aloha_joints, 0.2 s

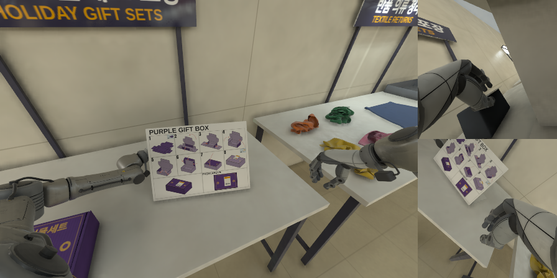R joints 120 61 -145 110 4 10 102, 610 -160 988, 0 0 -100, 56 83 0, 16, tips 16 34 134, 25 66 135, 6 67 135, -11 67 132. L joints 16 69 -42 89 63 30 5, 695 472 880, 79 -32 -52, -48 19 -86, 22, tips 15 -32 134, 25 -71 135, 7 -70 135, -12 -69 132. Torso joints 687. Base. Head 23 34. Camera 137 36 1404, 76 32 -57, 39 -92 0
[0.288, 1.201, -0.736, 1.559, 1.096, 0.530, 0.092, 0.22, 0.015, -0.032, 0.134, 0.025, -0.071, 0.135, 0.007, -0.070, 0.135, -0.012, -0.069, 0.132, 2.092, 1.068, -2.528, 1.923, 0.063, 0.170, 1.787, 0.16, 0.016, 0.034, 0.134, 0.025, 0.066, 0.135, 0.006, 0.067, 0.135, -0.011, 0.067, 0.132, 0.687, 0.000, 0.000, 0.000, 0.401, 0.600]

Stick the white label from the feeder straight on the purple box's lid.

[0.287, 1.201, -0.736, 1.559, 1.096, 0.530, 0.092, 0.16, 0.016, -0.034, 0.134, 0.025, -0.067, 0.135, 0.007, -0.066, 0.135, -0.012, -0.063, 0.132, 2.091, 1.068, -2.528, 1.923, 0.063, 0.170, 1.787, 0.16, 0.016, 0.034, 0.134, 0.025, 0.066, 0.135, 0.006, 0.066, 0.135, -0.011, 0.067, 0.132, 0.687, 0.000, 0.000, 0.000, 0.400, 0.600]
